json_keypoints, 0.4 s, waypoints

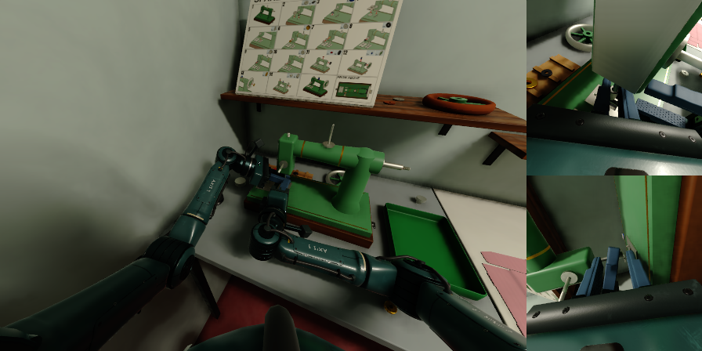R 539 -32 893, 96 -25 -10, -10 3 -99, 37. L 589 -37 892, 6 -92 -38, -100 -6 0, 12. Base. Head 4 36. Camera 118 6 1253, 80 6 -59, 7 -100 0
{"right": {"points": [423.5, -1.2, 905.5, 541.7, -32.6, 921.5, 536.2, -31.0, 865.2]}, "left": {"points": [581.7, 73.9, 937.9, 572.8, -37.7, 891.7, 604.8, -35.6, 891.7]}, "base": [0.0, 0.0, 0.000], "head": [0.072, 0.633]}

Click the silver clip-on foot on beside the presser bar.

{"right": {"points": [432.0, -3.8, 905.4, 550.0, -34.9, 922.7, 545.0, -33.7, 866.3]}, "left": {"points": [580.7, 74.7, 944.6, 577.9, -37.1, 899.9, 598.3, -35.8, 900.0]}, "base": [0.0, -0.1, 0.000]}
